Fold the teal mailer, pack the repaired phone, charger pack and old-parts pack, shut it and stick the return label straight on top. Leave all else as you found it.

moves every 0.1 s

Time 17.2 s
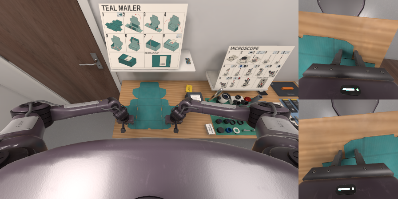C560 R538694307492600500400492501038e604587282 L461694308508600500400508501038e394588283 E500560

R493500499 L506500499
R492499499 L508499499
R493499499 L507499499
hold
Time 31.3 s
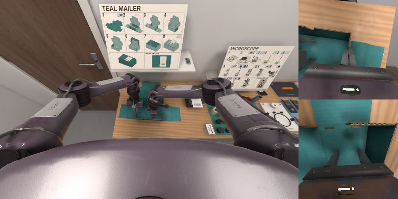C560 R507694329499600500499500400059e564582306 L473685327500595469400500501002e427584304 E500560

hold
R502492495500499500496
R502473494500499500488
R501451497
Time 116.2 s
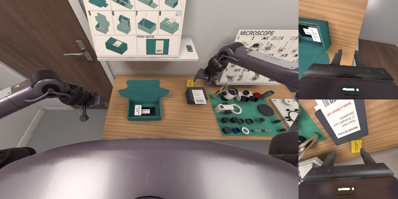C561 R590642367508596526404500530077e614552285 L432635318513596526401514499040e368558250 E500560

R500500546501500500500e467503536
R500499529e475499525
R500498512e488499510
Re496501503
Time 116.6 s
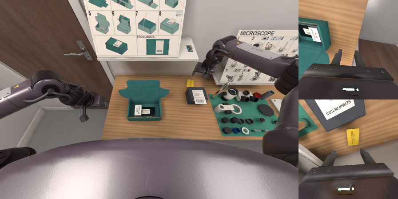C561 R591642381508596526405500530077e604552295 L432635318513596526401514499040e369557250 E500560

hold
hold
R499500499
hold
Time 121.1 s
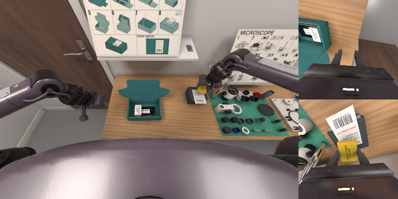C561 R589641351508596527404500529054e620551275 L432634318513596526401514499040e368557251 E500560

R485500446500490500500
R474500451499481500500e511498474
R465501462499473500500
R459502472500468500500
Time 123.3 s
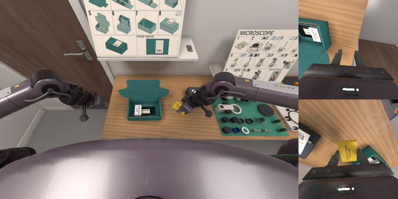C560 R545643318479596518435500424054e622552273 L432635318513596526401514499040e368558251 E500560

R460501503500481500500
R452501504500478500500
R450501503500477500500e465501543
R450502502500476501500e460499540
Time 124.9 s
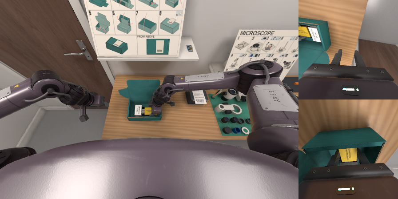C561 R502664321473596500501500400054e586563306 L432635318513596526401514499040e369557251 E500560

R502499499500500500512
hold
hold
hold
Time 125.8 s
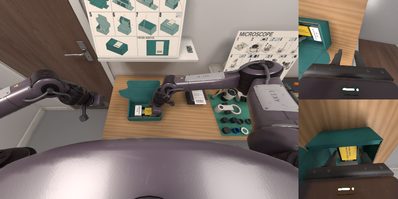C561 R502664321473596500501500400066e586563306 L432635318513596526401514499040e369558250 E500560

R501477499e499478501 L501477499e500480502
R501475499e500479500 L501475498e500481502
R501476499e500480500 L501476498e500482502
R500482499e499482500 L501481499e501484502
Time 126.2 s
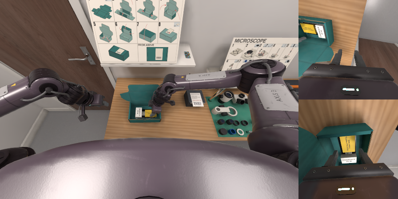C561 R502662321473596500501500400066e586563306 L432633318513596526401514499040e369558251 E500560

R501481499e499481500 L500480500e501483502
R501478499e499479500 L501478499e500480502
R501480499e498480501 L501481499e500480502
R501488499e497485501 L501488499e501485502
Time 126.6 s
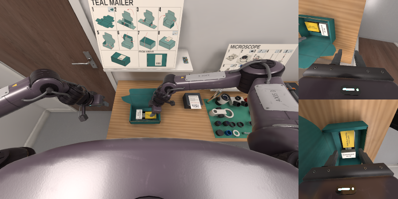C561 R502663321473596500501500400066e586562306 L432634318513596526401514499040e369557250 E500560

hold
hold
hold
hold
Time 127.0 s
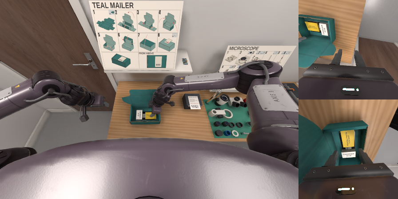C561 R502664321473596500501500400066e586563306 L432635318513596526401514499040e369558250 E500560

hold
R504500485500500499487 L509496504504509497500
R506503472500500497466 L517494511509519494500
R507512465500500496500 L524493515513528491500
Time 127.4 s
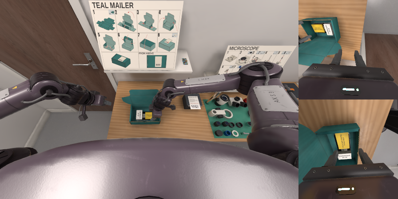C561 R503665315475597500501500400066e586564305 L435634320521593530403518514040e368556248 E500560

R507522465500500496460 L528492518515533489497
R505528477500500497500e492515500 L529491520516535489500
R502528493 L530490520516536489500
R502517499 L530490519517536488500
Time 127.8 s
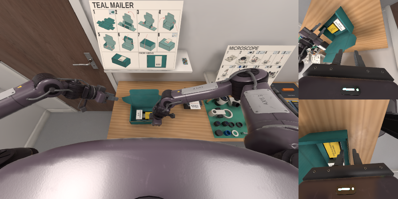C560 R505676306479598500501500400026e584570306 L448630330553579530428523565037e369558250 E500560

R502505499 L530490517517536488500
L530490515516536489500
L528490514516535489500e516523539
L524491511514529490500
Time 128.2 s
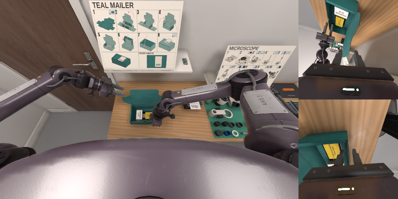C561 R505678306479598500501500400026e584571305 L462626337580560508483509598037e373568262 E500560

L520495508511522493494
L522505503506513497500
L525513500502504499490
L524514498
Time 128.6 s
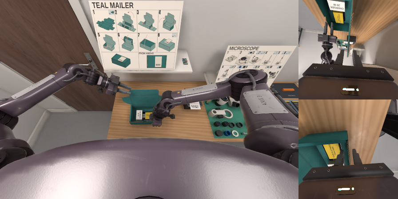C561 R505678305479598500501500400026e584571304 L472630339583555499499502600027e379573272 E500560

L520512498
L512507499
L504502499
hold
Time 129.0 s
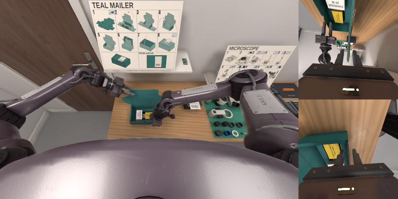C561 R505678305479598500501500400026e584571305 L476632339583556500499502600027e381576274 E500560

hold
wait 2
L502498499
L502498500
hold
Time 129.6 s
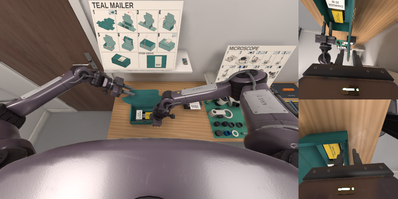C561 R505678306479598500501500400026e584571305 L476632339583556500499502600027e382576274 E500560

hold
hold
R501499499500500500474 L501499499500500500474
hold
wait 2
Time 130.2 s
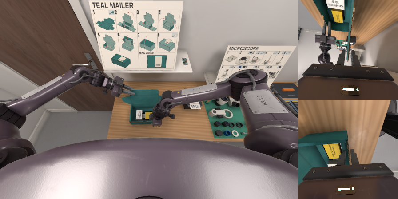C561 R505678306479598500501500400008e584571305 L476632339583556500499502600011e382576274 E500560

hold
hold
L501499498504500500500
L501499496512500500500
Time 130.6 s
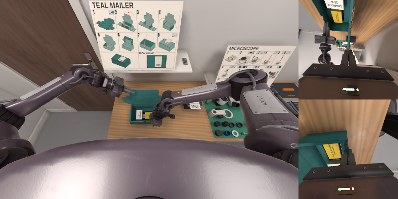C561 R505678305479598499501500400002e584571304 L476632339583555503499497600002e381576273 E500560

L501500494522500501500
L501502492532500501500
L501504492539500501500
L500506492542500501500
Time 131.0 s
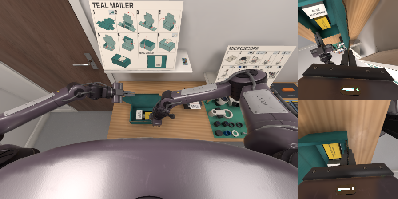C561 R505678306479598500501500400002e584571305 L476633336583550525499457590002e375574261 E500560

L501508494544500500500
R501500499 L501509496544499500500e499508486
L501510496543499500500
L501511498543500501500
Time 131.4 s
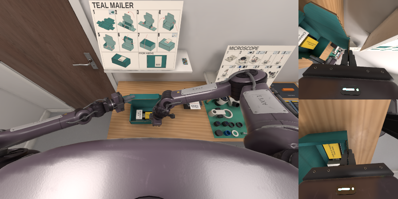C561 R505678306479598500501500400002e584571305 L476637334583520552500407537002e374576253 E500560

L501511500544500501500
L501511502544500500500
L501510503542499500500
L501509504539499500500
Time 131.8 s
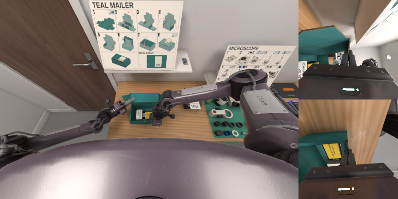C561 R505678306479598500501500400002e584571305 L476642335583485554500404474002e383593254 E500560

L501507505535499500500
L501505505529499500500
L501502503519499500500
hold
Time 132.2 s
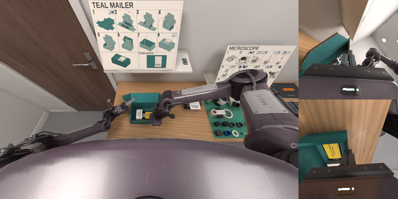C561 R505678306479598500501500400002e584571305 L476645336583468546500418442002e394605257 E500560

L501496498494499500500
L500492496478499499500
L500489494466500499528
L501486494458500499500
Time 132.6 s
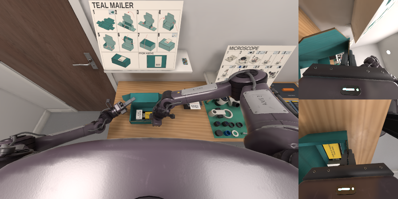C561 R505678306479598500501501400002e584571305 L476642335582487555500403476002e386597254 E500560

L501485495455500499500
L502485496456500499500
L501490497466500500500
L501496497484500500500
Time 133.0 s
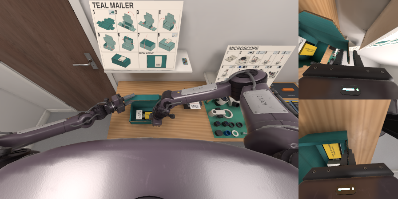C561 R505678306479598500501500400002e584571305 L476637334582518554500405532030e375580252 E500560

hold
hold
hold
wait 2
R501499499500500500528 L488495491497500500500
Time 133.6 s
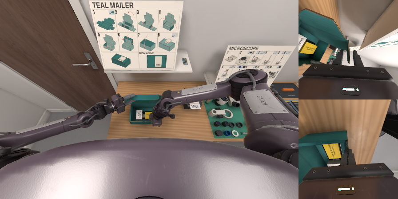C561 R505678306479598500501500400002e584571305 L476637334582518554499406533030e375579252 E500560

R501495499500500500533 L473490482494500500512
R501482499 L459484476490499501500
R504467502503500500540 L453483476486496503524
R520462514512501498540 L458499492485484511500
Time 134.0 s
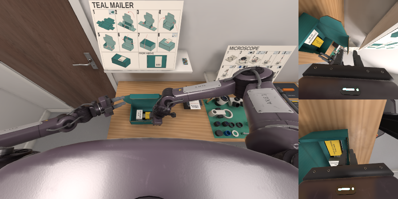C561 R506670306479598501501501400016e587567305 L459632325580528553500412547030e368559243 E500560

R538467525521503495540e526472492 L467518510486473520532
R548474532527503494500 L475527520488469523500
R549479534529503493521 L479528523490468524513
R545483531527503493500 L484525524492472522500
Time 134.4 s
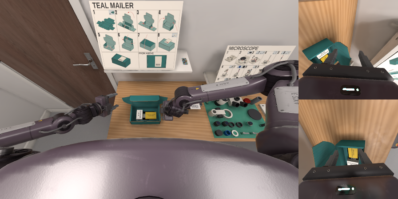C560 R522659318487594533499533406063e600558299 L447640331544556570502422562069e368560244 E500560

R538484527523502494500 L489520526493477518500e512543527
R535485526521502495504e529493476 L493518527494480516500
R525487537518502496500e521502479 L502510529496486511500
R513490550514502497500e508511490 L511503530498494505500
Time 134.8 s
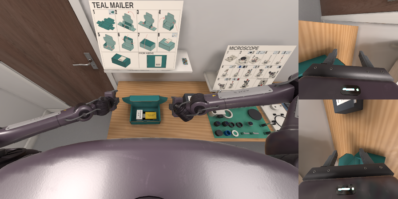C560 R539651334497576565500565424070e611556289 L443649345501570571499429570070e375577256 E500560

R500494549508501498500e495510505 L509500522
R492498540 L503500508
R491498523
R496498506 L500499497
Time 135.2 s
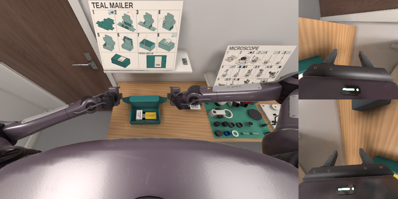C561 R538650351499571570501570429070e608559291 L445650350499571571499429571070e377582259 E500560

hold
hold
hold
R500500500
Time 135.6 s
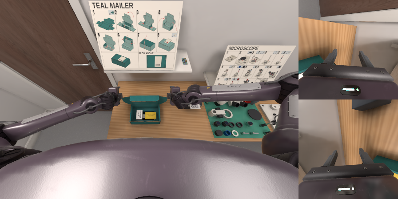C561 R537650351499571570500570429070e607559292 L446650350500571571499429571070e377582260 E500560

L500500500
L499500500
hold
L500500499
